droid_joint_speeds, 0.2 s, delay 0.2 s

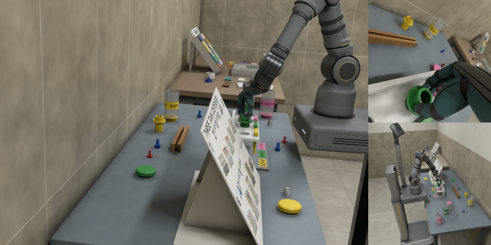R joints -10 16 27 127 -51 62 136, 372 96 138, -1 -1 -100, 42 -91 1, 24, tips 13 20 105, 19 55 105, 5 56 106. Torso joints 578. Base. Camera 528 1551 539, 3 -96 -29, -100 -5 6

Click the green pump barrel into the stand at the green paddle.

[-0.04, 0.13, -0.04, -0.02, -0.09, -0.04, 0.11, 0.90, 0.000, 0.000, 0.000, 0.000, 0.000, 0.000, 0.000, 0.000, 0.000, 0.000, 0.000, 0.000, 0.00]
